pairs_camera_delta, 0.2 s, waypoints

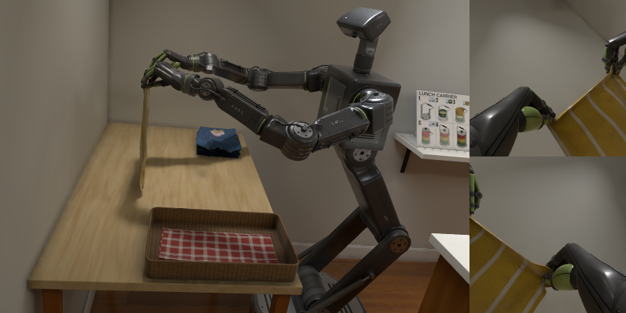R -298 -313 1536, -81 59 -6, -47 -70 -53, 0, tips 12 41 125, 18 54 126, 2 49 126, -12 47 122, -27 49 109. L -267 -224 1303, -80 35 49, 45 88 11, 0, tips 12 -47 124, 22 -51 126, 3 -53 127, -12 -47 122, -28 -49 110. Base. Camera 722, 13 -92 -38

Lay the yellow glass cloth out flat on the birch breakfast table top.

R: position x=+11 y=+33 z=+17 rotation rx=+1.1 ry=+1.2 rz=-2.5 thumb thumb_x=+6 thumb_y=+35 thumb_z=-17 index index_x=+2 index_y=-20 index_z=-9 middle middle_x=+3 middle_y=-10 middle_z=-6 ring ring_x=+0 ring_y=+0 ring_z=+0 little little_x=-1 little_y=+0 little_z=+0 | L: position x=+9 y=+34 z=+14 rotation rx=-1.3 ry=+0.5 rz=-2.9 grip=+1 thumb thumb_x=+7 thumb_y=-32 thumb_z=-16 index index_x=-4 index_y=+20 index_z=-10 middle middle_x=+2 middle_y=+13 middle_z=-7 ring ring_x=+0 ring_y=+0 ring_z=+0 | base forward=+0 left=+0 turn_left=+0.0
